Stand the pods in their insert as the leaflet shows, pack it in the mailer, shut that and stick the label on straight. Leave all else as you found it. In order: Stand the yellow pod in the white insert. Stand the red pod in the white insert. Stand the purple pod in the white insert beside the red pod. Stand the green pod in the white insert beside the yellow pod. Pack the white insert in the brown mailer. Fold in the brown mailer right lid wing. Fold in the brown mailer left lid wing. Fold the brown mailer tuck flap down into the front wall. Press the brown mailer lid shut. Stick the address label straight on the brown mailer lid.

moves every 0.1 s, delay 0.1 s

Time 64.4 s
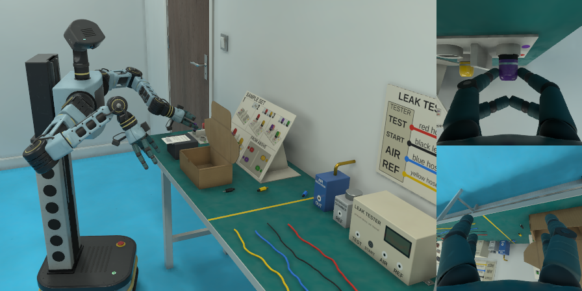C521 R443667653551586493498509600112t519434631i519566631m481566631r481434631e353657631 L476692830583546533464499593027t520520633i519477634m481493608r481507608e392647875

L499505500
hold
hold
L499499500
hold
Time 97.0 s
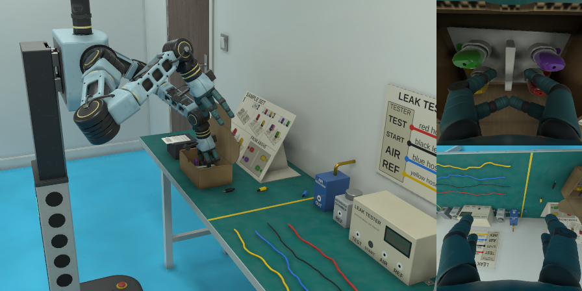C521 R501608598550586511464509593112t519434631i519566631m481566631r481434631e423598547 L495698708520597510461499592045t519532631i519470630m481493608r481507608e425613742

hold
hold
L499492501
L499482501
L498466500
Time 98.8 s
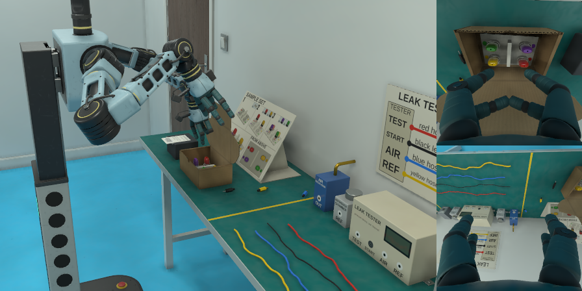C521 R501608598550586511464509593112t519434631i519566631m481566631r481434631e423598547 L489666705521597510460499592047t519532631i519468631m481493608r481507609e425601755

Lt500522502i500482502m500465523r500535523
Lt500529500i500472500m500449520r500551520
Li500474498m500454509r500546509
Lt500512498
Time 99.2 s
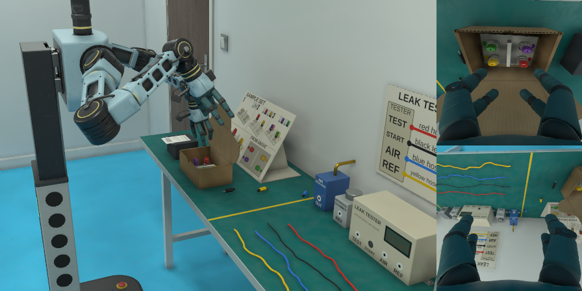C521 R501608598550586511464509593112t519434631i519566631m481566631r481434631e423598547 L489666705521597510460499592095t519558633i519447633m481456633r481544633e425601755

Lt500505498m500485498r500515498
Lt500503499
hold
R503497498502501498500t500512500i500488500m500488500r500512500 L497497500499500501500t500488500i500511500m500512500r500489500
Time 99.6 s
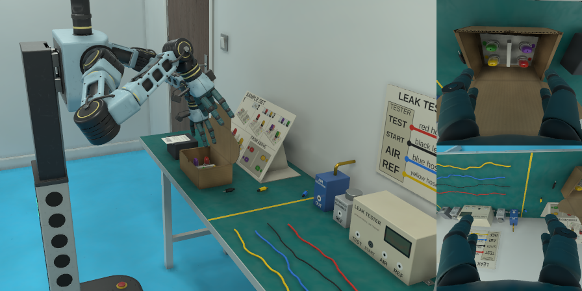C521 R501608598550586511464509593112t519434631i519566631m481566631r481434631e423598547 L489666705521597510460499592112t519566631i519435631m481434631r481566631e425601755

R512494494504504495500 L494493499499500503500t500488500m500512500
R526488486508509490500t500511500i500489500m500489500r500511500 L491489499498500504500t500489499i500511499m500511499r500489499
R541483478513513484500t500510499i500490499m500490499r500510499 L489487498498500506500t500489499i500510499m500510499r500490499
R552480469516516480500t500511500i500489500m500489500r500510500 L488483500496499508500t500488500i500511500m500511500r500489500
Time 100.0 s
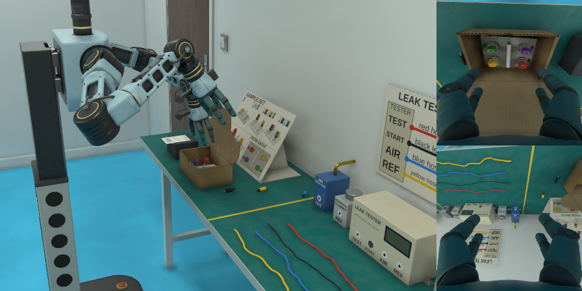C521 R507606595556581513470506595090t519447631i519554632m481553632r481447632e423600548 L487664705518598509460499592090t519553631i519446631m481447631r481554631e425600756

R559479462517518476500t500511500i500489500m500489500r500511500 L485478502494499513500t500487500i500512500m500512500r500488500
R561480457517519474500t500512500i500489500m500489500r500511500e498510504 L483474506492500516500t500487500i500512500m500512500r500488500
R562482454516519473500t500511500i500489500m500489500r500511500e499509503 L482471508491502518500t500488500i500512500m500512500r500489500
R562484452515518471500t500512500i500489500m500489500r500511500 L483470512489504517500t500489500i500512500m500512500r500488500
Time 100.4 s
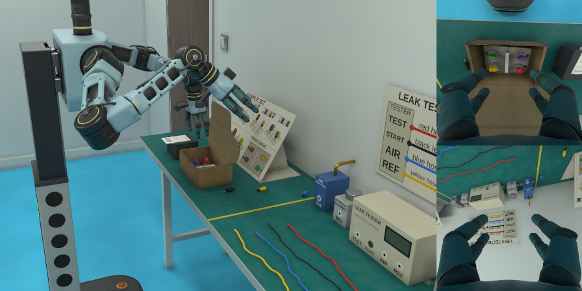C521 R527599583578561514489492599062t519462631i519541631m481541631r481459631e423603549 L482657705503600502460500591060t519536631i519460631m481460631r481540631e425598758

R562487452514517469500t500505500i500488500m500488500r500512500 L484469517487508516500t500495500i500511500m500511500r500488500
R561491456511515467500t500505500i500495500m500495500r500505500 L486470522486511514500t500496500i500505500m500505500r500495500
R558495465508512467500t500503500i500495500m500495500r500505500 L488471525485513512500t500499500i500501500m500501500
R551498479505507468500t500506499i500493498m500493498r500507498 L491475526486515508500t500495499i500507499m500507499r500494499
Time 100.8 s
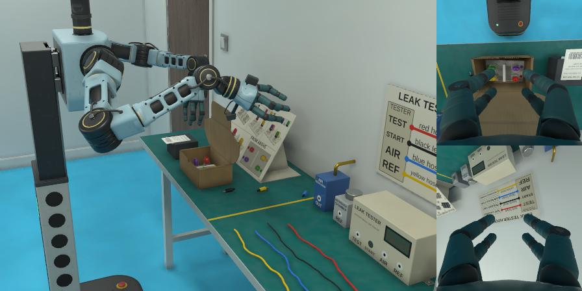C521 R549595566595530504503478597043t519471631i519530632m481530632r481470632e427606551 L477647711486598489468506594042t519528631i519470631m481470631r481530631e422595763

R543501495501501471500t500501499i500498499m500498499r500502499 L494480528487517503500t500499500i500501500m500501500r500499500
R536503513498496474500i500499500m500499500r500501500 L497486528488518499500t500496499i500507498m500507498r500492498
R532505530495491476500t500499501 L499489529490519496500t500501500i500499500m500499500r500499500
R527507548493486477500t500500501 L501492528491519493500i500499500r500501500
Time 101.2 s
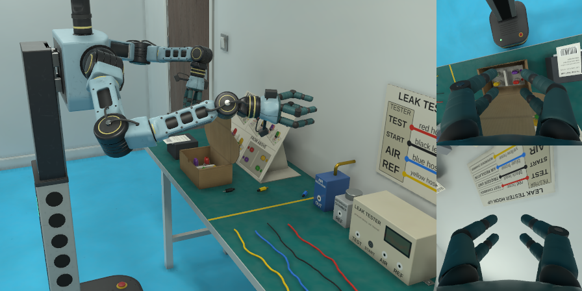C521 R565595564600499504496476597038t519473630i519527631m481527631r481473631e436613557 L475641719479595478486520597034t519525630i519475630m481475630r481525630e418594768

R522510563491481478500 L503494526492520491500t500502501
R515512574489477481500 L504497525493520490500
R508514579488475484500 L505498524494520489500
R501516579488474487500 L505500523495520488500
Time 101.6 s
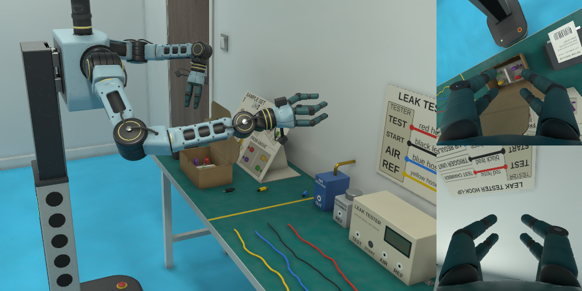C521 R573598585594477526472490595038t519473631i519527631m481527631r481473631e446615563 L477639728482595473511529595038t519527631i519473631m481473631r481527631e415594771

R495518579488473490500 L505501522496520488500
R489520578487472493500 L506503521496521487500e492498507
R484523577486472494500 L506504521497521487500
R479526575485471496500 L507505520498520486500
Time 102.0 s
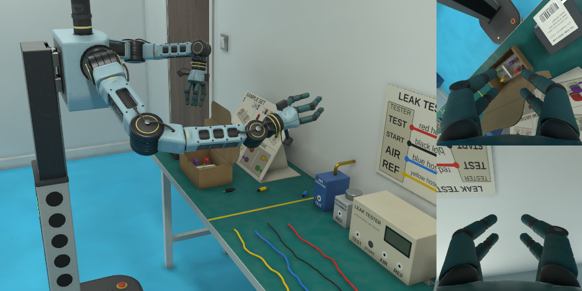C521 R572604612579472555445507583038t519473631i519527631m481527631r481473631e454612567 L480639735489595471537531587038t519527631i519473631m481473631r481527631e412594774

R475529573485471497500 L507505519498520486500
R471532570484470499500 L507506518498520486500
R467535566484469501500 L508507517499520486500
R463538562482469502500 L508509517500519486500
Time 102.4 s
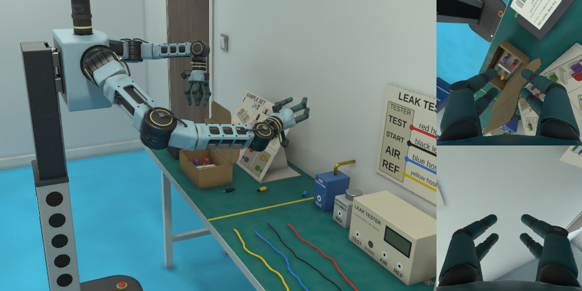C521 R564615637556481581422522559038t519473631i519527631m481527631r481473631e462610573 L483641741497595470562525575038t519527631i519473631m481473631r481527631e409595776

R460542557481468504500 L508509516500519486500
R456546551479468505500 L508510514500519487500
R454549544477467507500 L507510513501517488500
R451552536475467508500 L506510511501516488500
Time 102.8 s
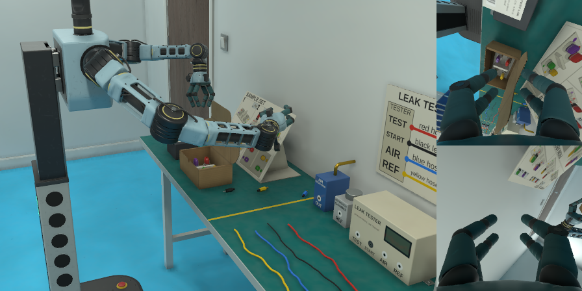C521 R551630656524502597406526522037t519473631i519527631m481527631r481473631e468609580 L486645746505595469580515558038t519527631i519473631m481473631r481527631e407596776

R450555528472466510500 L505510509501514489500
R451554519471468511500 L504510506501512491500
R455550512472472512500 L504510504501509493500
R463542507476478510500 L503510502500506495500
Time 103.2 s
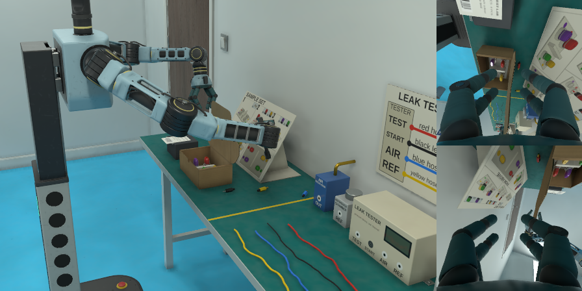C521 R535649665485531594403515480037t519473631i519527631m481527631r481473631e474607591 L489648749511594469589504545038t519527631i519473631m481473631r481527631e406598777

R472532506482484508500 L503510501500505496500
R481520506488490505500 L501508500
hold
L499501500
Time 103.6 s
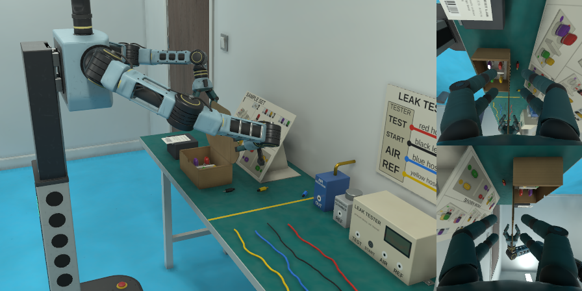C521 R526660667466546582408501462037t519473631i519527631m481527631r481473631e476607598 L490652750513594468592501540038t519527631i519473631m481473631r481527631e406599776

hold
hold
R498499500
hold
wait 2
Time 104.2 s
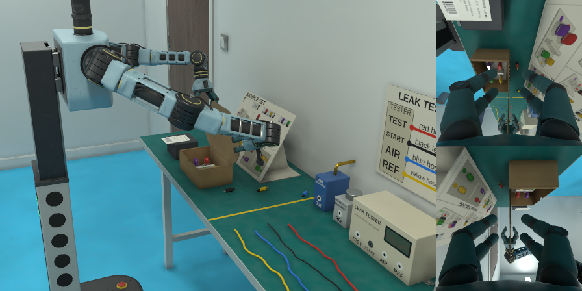C521 R525660667465547581408500461037t519473631i519527631m481527631r481473631e476607599 L490652750513594468592500540038t519527631i519473631m481473631r481527631e406599776

hold
R496498500 L499499499
hold
hold
R498499499 L498500499
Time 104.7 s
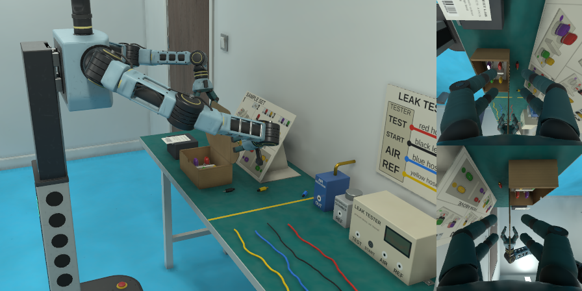C521 R525660668465547581408500461037t519473631i519527631m481527631r481473631e476607598 L490652750513594468592500540038t519527631i519473631m481473631r481527631e406599776

hold
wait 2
R496502504t500506500i500495500m500495500r500505500 L500505498t500495500i500504500m500504500r500496500
R494504509 L501511495
R492507514t500506500i500495500m500495500r500505500 L502519493t500495500i500504500m500504500r500496500
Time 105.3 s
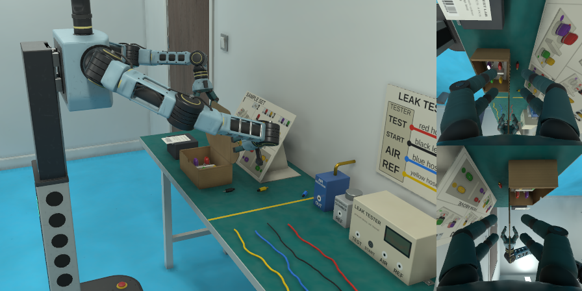C521 R524660668465547581408500461032t519476631i519525631m481525631r481475631e476607598 L490653749513594468592500540034t519524631i519475631m481474631r481526631e406600776

R491509517t500506500i500495500m500495500r500505500 L502523492t500495500i500504500m500504500r500496500
R490510518t500506500i500495500m500495500r500505500 L502525491t500495500i500504500m500504500r500496500
R491510517t500506500i500495500m500495500r500505500 L502523491t500495499i500504500m500504500r500496500
R492507513t500506500i500495500m500495500r500505500 L501518493t500495499i500504500m500504500r500496500e505504494
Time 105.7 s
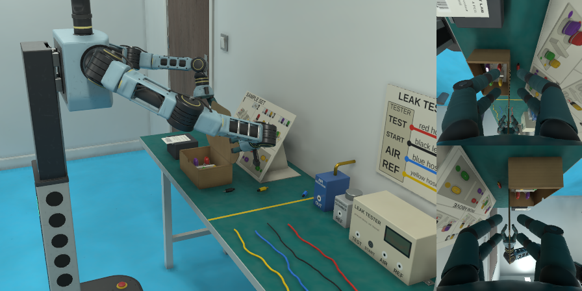C521 R522664674465547581408500461019t519484631i519519631m481519631r481481631e476609600 L491660747513594468592501540023t519518631i519479631m481479631r481521631e408603773

R494505509t500506500i500495500m500495500r500505500 L500513494t500495500i500504500m500504500r500496500
R496502505t500506500i500495500m500495500r500505500 L500507497i500504500m500504500r500496500
Rt500506500i500495500m500495500r500505500 Lt500496500i500504500m500504500r500496500
Rt500506500i500495500m500495500r500505500 Lt500495500i500504500m500504500r500496500
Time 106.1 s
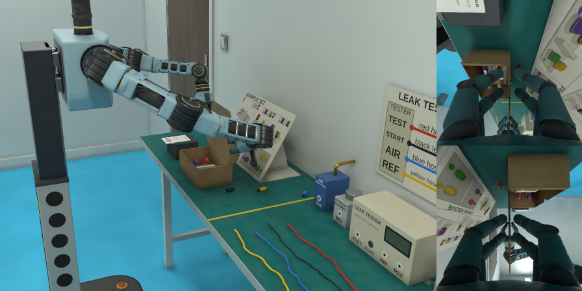C521 R521666677465547581408500461006t519491632i519513631m481513631r481487631e476610602 L492665745513594468592501540013t519513631i519484631m481484631r481516631e409604772

Ri500495500m500495500r500505500 Li500504500m500504500r500496500
R497499500500501500500t500501499i500495500m500495500r500505500 L498499499500498499500t500496500i500504500m500504500r500496500
R496499499500504500500i500500499m500500499r500505500 L497499499500496499500t500495500i500504500m500504500r500496500
R494499498500509500500t500507497i500492497m500492497r500506497 L495499498500491500500i500504500m500504500r500496500
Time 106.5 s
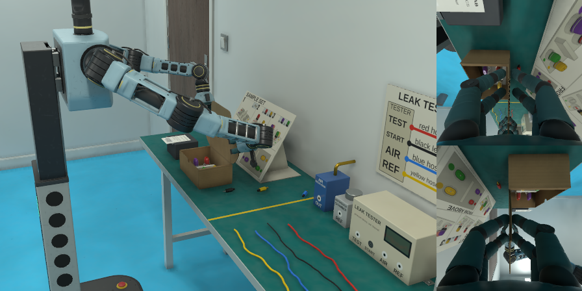C521 R521666677466547581408500461000t519493632i519510632m481509632r481492631e475610600 L492665745514594468591500541003t519508631i519488631m481488631r481512631e408604773

R491499498500514500500t500518491i500478488m500478488r500520488 L493499497500487500500t500501500i500504500m500504500r500496500
R489499497500518500500t500525485i500466477m500466477r500531478e486496456 L492499496500482500500i500499500m500502500r500496500
R487499496500522500500t500527482i500463473m500463472r500533475 L491499495500478500500m500499500r500496500
R485499497500524500500i500464473 L491500494500476500500t500497499i500501500m500501500r500499500
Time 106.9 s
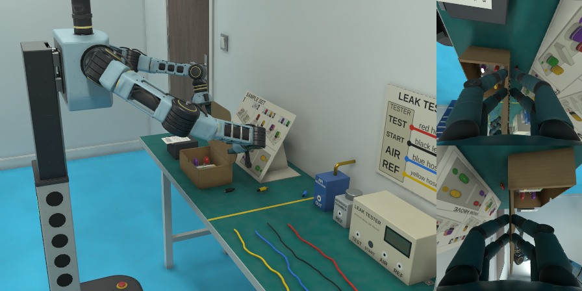C521 R519666676479547586403500477000t519495631i519508631m481508631r481495630e471609587 L490665744519594471584500554003t519509632i519490631m481491631r481508631e404605775

R485498498501525500500m500464473r500531476 L491500493500475500500t500487494i500517493m500516492r500486493
R485499499501524500500t500526483 L492500492500476500500t500478488i500530482m500531481r500474483
R485499500501524500500 L492499492500476500500t500474483i500535474m500538472r500467474
R486499501500523500500 L493499492499477500500i500533475r500468475
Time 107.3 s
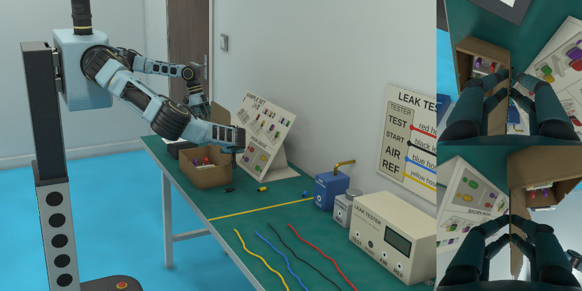C521 R515666676504547588400500505000t519496631i519508631m481508630r481495630e465606575 L488665742526594478565500576000t519507631i519494630m481492630r481505630e400605777

R486499503500523500500 L494499492499477500500m500536473
R486499504501522500500 L495499492499478500500
R487498505501522500500 L496499492500478500500
R488498505501521500500 L496499491500478500500
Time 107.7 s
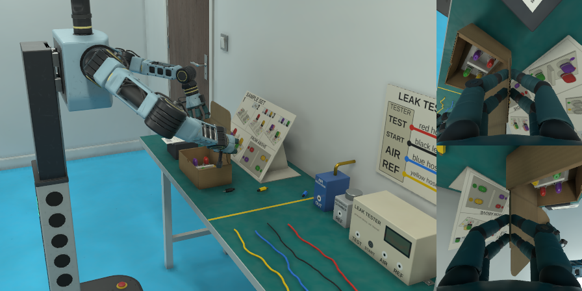C521 R511666676527547584405500531000t519496631i519508631m481507630r481495630e465601571 L486665740531594485543500590000t519506630i519494630m481493630r481505630e399606777

R489498505501521500500 L497499491500479500500
R490499505500520500500 L497500491500479500500
R490500506500520500500 L498500491500480500500
R490500507500520500500 L498500491500480500500
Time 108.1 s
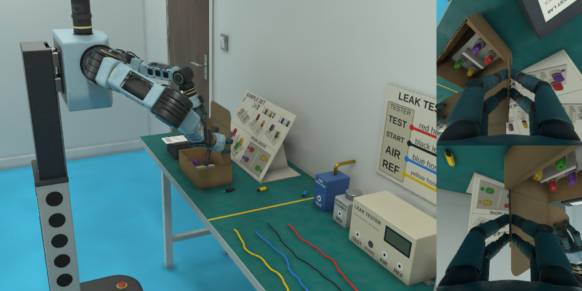C521 R508665678547547575415500553000t519496631i519508631m481508630r481495630e470597575 L485665737534594494519500598000t519506630i519494630m481493630r481505630e399608776

R491500507500519500500 L498499491500481500500e508502494
R491499508500519500500 L499499491500481500500
R492499508500518499500 L499499492500482500500
R492499509500518499500 L500500492500482500500
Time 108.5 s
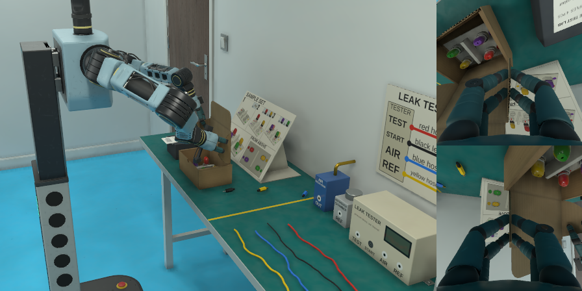C521 R506666679562547562429500571000t519496631i519508631m481508630r481495630e472600581 L485665735534594501497500600000t519506630i519494630m481493630r481505630e402609774

R493499509500518499500 L500500492500482500500
R493499509500518500500 L500499492500483500500
R494499509500517500500 L500499492500483500500
R494499510500517499500 L501499493500483500500
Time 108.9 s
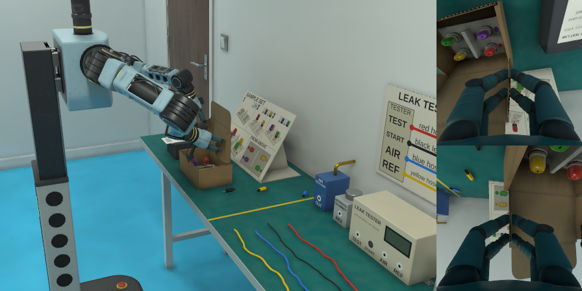C521 R504666681574547548446500584000t519496631i519508631m481507630r481495630e473606589 L486665733533594508476500597000t519506630i519494630m481493630r481505630e405611771

R494499510501517499500e503517533 L501500492500483499500
R493500510501517498500 L500500492501483498500
R493501509502516496500 L499501492501484496500t500476485
R492503506503512494500 L496502493502488494500
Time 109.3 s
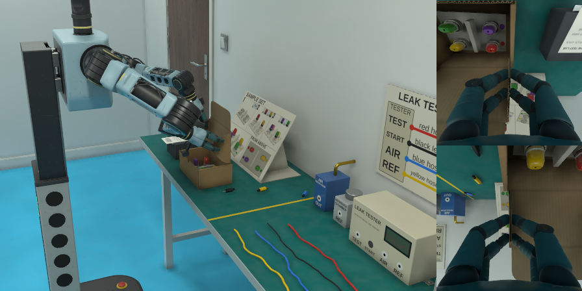C521 R503666684582546533463500593000t519496631i519508631m481507630r481495630e474612599 L486665730532593515457500590000t519506630i519494630m481493630r481505630e407613768

R491504503504508491500 L493504494503493492500
R489507499506503488500 L489506494506497488500
R487510497507501484500 L486508493507499485500
R487512496508500482500 L485510493508500483500
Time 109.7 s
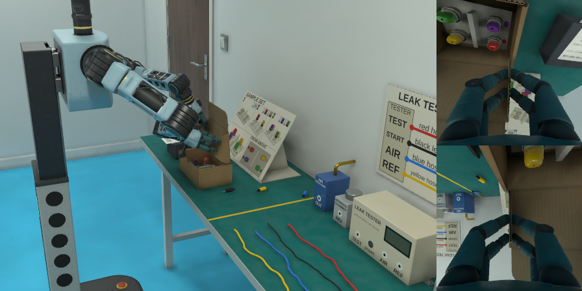C521 R500667684589536527472498596000t519496631i519508631m481507630r481495630e471618603 L484667729540589522449501586000t519506630i519494630m481493630r481505630e404616768

R487512496508499482500 L486511493507500483500
R489512496507498484500 L487511495507501484500
R490512496506497485500 L489511495507502486500
R491511496504497486500e491510509 L490510496507504488500
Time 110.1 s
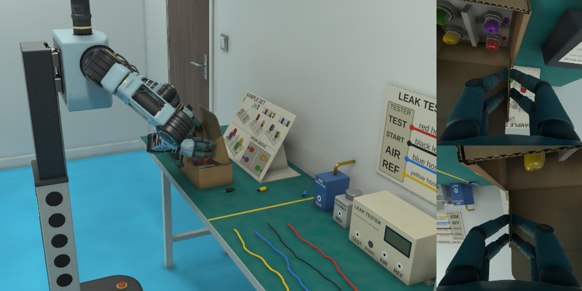C521 R496671682594515529471496596000t519496631i519508631m481507630r481495630e467623606 L480670727557577529450504587000t519506630i519494630m481493630r481505630e399620769

R493510495503496487500e493508509 L491509497507504489500
R494509496502495489500 L492508498507505491500
R496508496502495490500 L493508499506505492500
R497506496501495492500 L494506500506505494500
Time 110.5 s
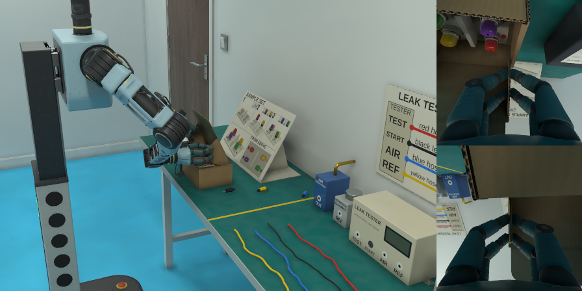C521 R494674681594501534466497594000t519496631i519508631m481507630r481495630e465626608 L478673726567567532455503589000t519506630i519494630m481493630r481506630e395621769

R498505497500495493500 L495505500505505496500
R499503498499496495500 L496503500504504498500
R499501498 L497502500503503499500
R499500499 L498501500
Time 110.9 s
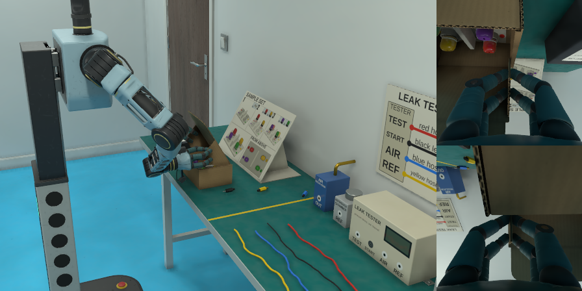C521 R494676680592494539461499592000t519496631i519508631m481507630r481495630e464627608 L476674726572562531459500591000t519506630i519494630m481493630r481506630e394622769

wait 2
Lt500487494i500519490m500520489r500482490
Lt501500500i500501500m500501500r500500499
Lt500502500i500498500m500498500r500502500
Lt500504500i500496500m500496500r500503500
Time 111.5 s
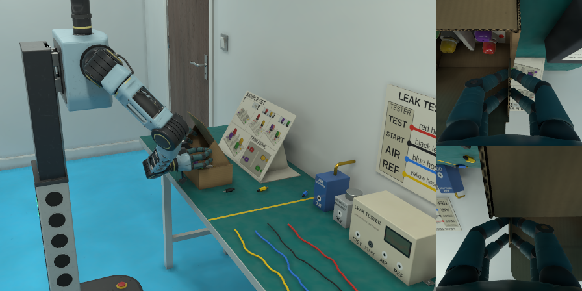C521 R494676680592493539461500592000t519496631i519508631m481507630r481495630e464627608 L476674726572562531460500592000t519508631i519493630m481492631r481508630e394622770

Lt500510500i500489500m500489500r500510500
Lt500523500i500476501m500477500r500525500
Lt500533499i500468500m500469500r500534500
Lt500524500i500475500r500525500
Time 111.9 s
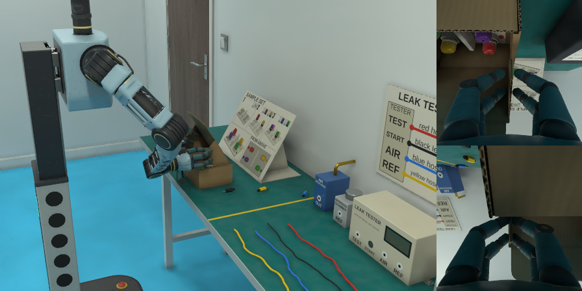C521 R494676680592494539461500592000t519496631i519508631m481507630r481495630e464626608 L476674726572562531460500592032t519525631i519477631m481477631r481523631e394622770

hold
Lr500505500
Lt499500500
hold
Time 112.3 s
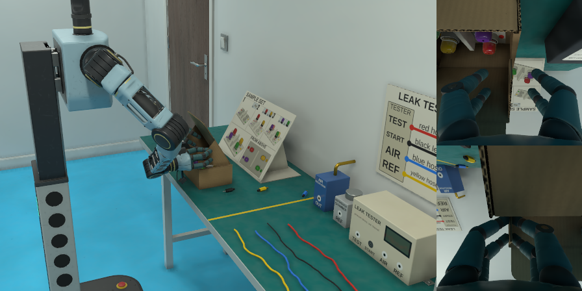C521 R494676680592494539461500592000t519496631i519508631m481507630r481495630e464626608 L476674726572562531460500592070t519543631i519457631m481458631r481543631e394622770

L496497499
L491492496e500497503
L482485496500502501500e495493509
L473477498501506503500e488486516
Rt500525484i500464472 L466472508503513508500e477473528
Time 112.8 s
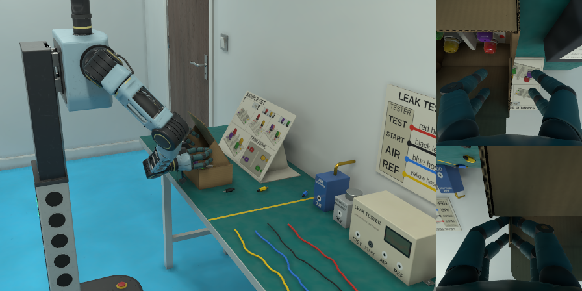C521 R494676680592494539461500592000t519496631i519508631m481507630r481495630e464627608 L473671725572562531461499592069t518543631i519457631m481457631r481543631e392620772

L464469522505522514500
L470467530507529519500
L480465529508533522500
L494463520508534522500
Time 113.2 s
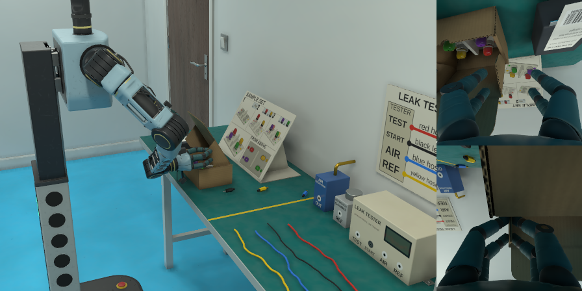C521 R494676680592493539461500592000t519496631i519508631m481507630r481495630e464626608 L462661732567572517487489599070t518543631i519457631m481457631r481543631e381604785

L510461510507534522500
L522459502507534522500
L529458497507535523500
L532458494507535523500
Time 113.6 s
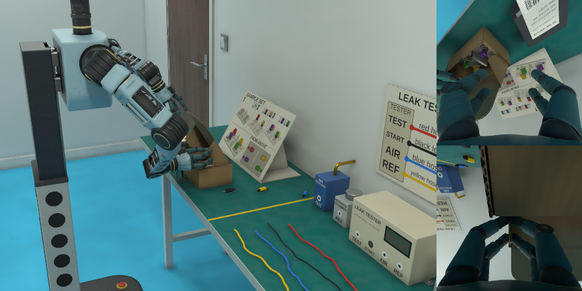C521 R494676680592493539461500592000t519496631i519508631m481507630r481495630e464626608 L465649736551586501528482594070t518543631i519457631m481457631r481543631e385591788

L533459492507535523500
L535465486507534522500
L537475477507532520500
L537488468506528518500
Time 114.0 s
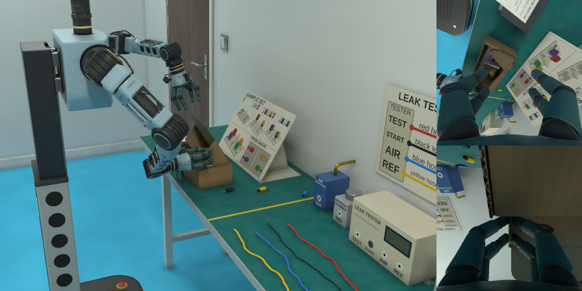C521 R494676680592494539461500592000t519496631i519508631m481507630r481495630e464626608 L476637733525597494567488573070t518543631i519457631m481457631r481543631e404585781

L535501461505523514500
L532511458504518511500
L531516458504516509500e547502447
L529517461503514508500e542501445
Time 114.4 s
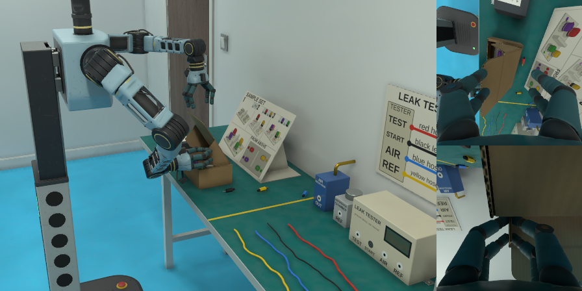C521 R494676680592494539461500592000t519496631i519508631m481507630r481495630e464626608 L488638720505600495585498552070t518543631i519457631m481457631r481543631e424585764

L526515464503512506500
L513516471502508504500
L493518477
L480521485
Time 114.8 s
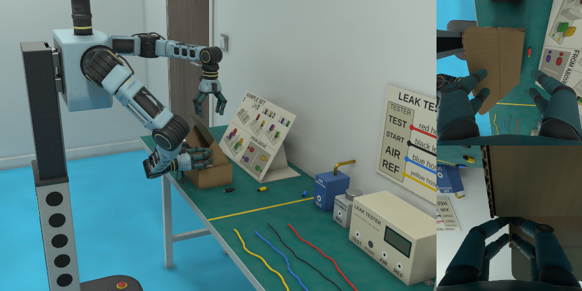C521 R494676680592494539461500592000t519496631i519508631m481507630r481495630e464627608 L495643708496600498591504540070t518543631i519457631m481457631r481543631e432586750

L476520490
L480519493500500499500
L485520494
R500499500500500500500 L488521496m500498501
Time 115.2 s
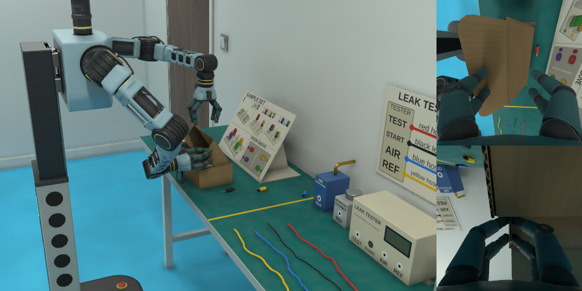C521 R493676680592493539461500592000t519496631i519508631m481507630r481495630e464627608 L488649704497600498592504540068t518543631i519459631m481458631r481543631e430589753

L491522497i500498501
L493521498i500497501
L495519499m500496500
L496518500i500496500
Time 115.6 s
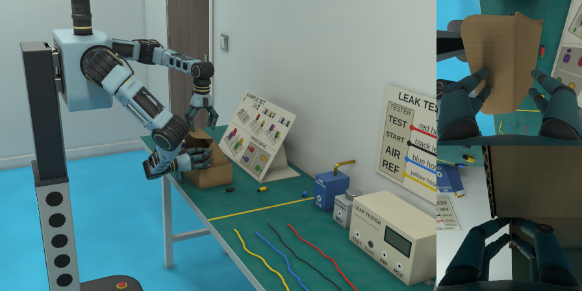C521 R494676680592493539460500592000t519496631i519508631m481507630r481495630e464627608 L486656703496600498592504540068t518543631i519459631m481458631r481543631e429592753

L498516500m500498500
L499514500i500496500m500501500
L500511501
L500508501
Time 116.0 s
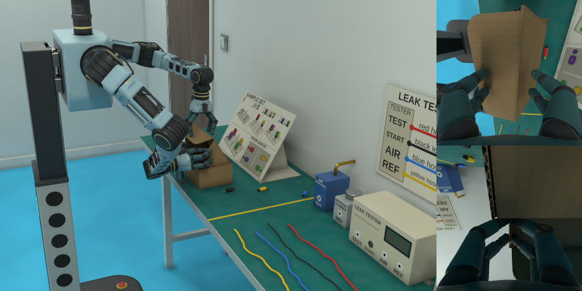C521 R494676680592493539461500592000t519496631i519508631m481507630r481495630e464627608 L486661703496600498592504540071t518543631i519456631m481456631r481543631e429594753

L500506501
hold
hold
hold
